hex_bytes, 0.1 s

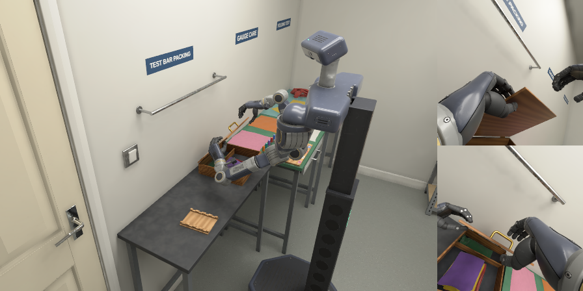R 158 678 1555, -31 94 16, -84 -35 42, 47, tips 15 16 124, 21 78 125, 4 78 125, -12 79 122, -28 81 109. L 30 778 1477, 35 -9 93, 74 64 -21, 15, tips 15 -32 125, 21 -61 126, 4 -62 126, -13 -63 121, -28 -64 109. Base. Camera 1831, 1 48 88, 100 -1 0

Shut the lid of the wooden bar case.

8008008008008008008EC7FE8378008017C78028097C98038007CF8008017DC802800800800800800800DE2800800800800800800800800800800800800800800800800800800
